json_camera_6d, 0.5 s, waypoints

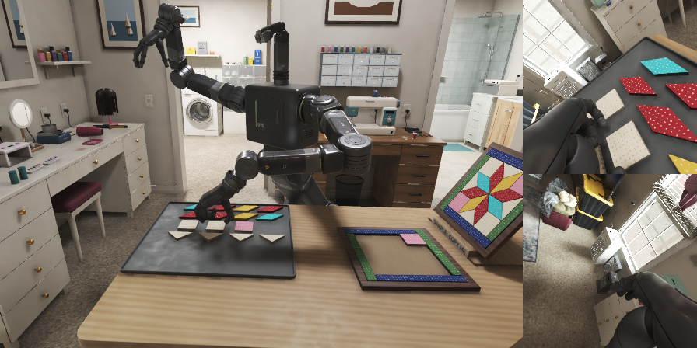R -437 -444 1295, -1 94 35, -67 25 -69, 96, tips 15 -12 123, 21 106 124, 4 106 125, -13 107 122, -28 104 102. L -144 149 985, -1 94 35, 100 2 -3, 38, tips 15 -10 114, 15 -83 115, 7 -44 74, -10 -40 66, -22 -39 59. Base. Camera 514, 1 -94 -35
{"right": {"position": [-0.437, -0.444, 1.295], "rotation": [0.738, 0.241, -0.630, -0.675, 0.252, -0.694], "gripper": 0.096, "thumb": [0.015, -0.012, 0.123], "index": [0.021, 0.106, 0.124], "middle": [0.004, 0.106, 0.125], "ring": [-0.013, 0.107, 0.122], "little": [-0.028, 0.104, 0.102]}, "left": {"position": [-0.144, 0.149, 0.985], "rotation": [0.038, -0.350, 0.936, 0.999, 0.022, -0.033], "gripper": 0.038, "thumb": [0.015, -0.010, 0.114], "index": [0.015, -0.083, 0.115], "middle": [0.007, -0.044, 0.074], "ring": [-0.010, -0.040, 0.066], "little": [-0.022, -0.039, 0.059]}, "base": [0.000, 0.000, 0.000]}

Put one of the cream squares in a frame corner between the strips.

{"right": {"position": [-0.437, -0.444, 1.295], "rotation": [0.738, 0.241, -0.630, -0.675, 0.252, -0.694], "gripper": 0.096, "thumb": [0.015, -0.012, 0.123], "index": [0.021, 0.106, 0.124], "middle": [0.004, 0.106, 0.125], "ring": [-0.013, 0.107, 0.122], "little": [-0.028, 0.104, 0.102]}, "left": {"position": [-0.143, 0.149, 0.985], "rotation": [0.038, -0.349, 0.936, 0.999, 0.023, -0.032], "gripper": 0.038, "thumb": [0.015, -0.011, 0.115], "index": [0.015, -0.083, 0.115], "middle": [0.007, -0.044, 0.075], "ring": [-0.010, -0.040, 0.066], "little": [-0.021, -0.039, 0.059]}, "base": [0.000, 0.000, 0.000]}
